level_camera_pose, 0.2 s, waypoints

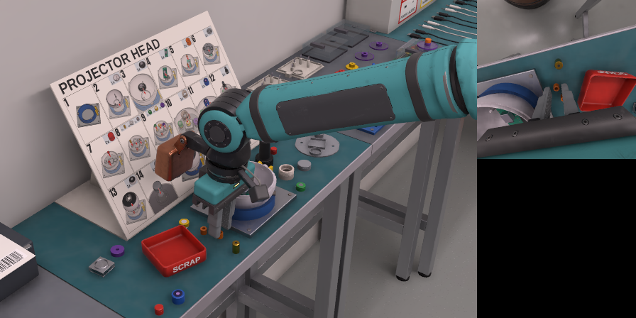R -28 776 974, -9 99 6, -60 0 -80, 21. Camera 803, 0 55 84, 100 -1 0
R493694493491599506440500420021

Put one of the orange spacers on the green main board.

R493696494
